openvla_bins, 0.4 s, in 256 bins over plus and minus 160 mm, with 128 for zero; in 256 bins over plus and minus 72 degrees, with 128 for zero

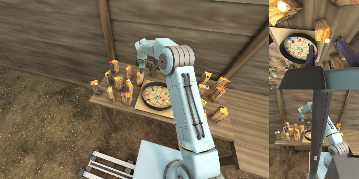R 50 -132 827, 0 62 78, -2 -78 62, 58. Base. Camera 733, 0 -62 -79

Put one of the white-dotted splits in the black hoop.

127 129 130 128 128 127 205 128 128 128
